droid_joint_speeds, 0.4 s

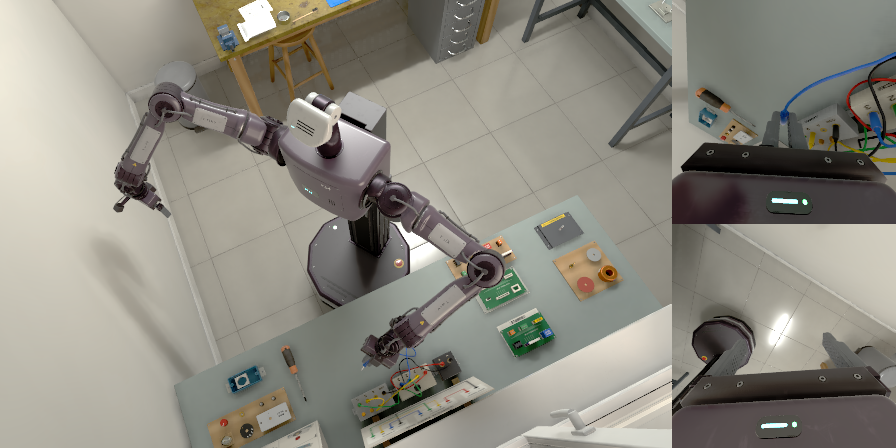R joints -32 129 -20 86 -33 36 111, 403 -591 211, 0 0 -100, 0 -100 0, 110. L joints 74 86 -107 110 -31 -5 -69, 449 348 105, 40 -26 -88, -2 96 -29, 11. Torso joints 777. Base. Camera 585 482 1729, -28 -28 -92, -54 84 -9

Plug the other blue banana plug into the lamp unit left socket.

[0.00, 0.00, 0.00, 0.00, 0.00, 0.00, 0.00, 0.00, -0.02, 0.00, 0.21, 0.38, -0.29, -0.82, 1.91, 1.00, 0.000, 0.000, 0.000, 0.000]
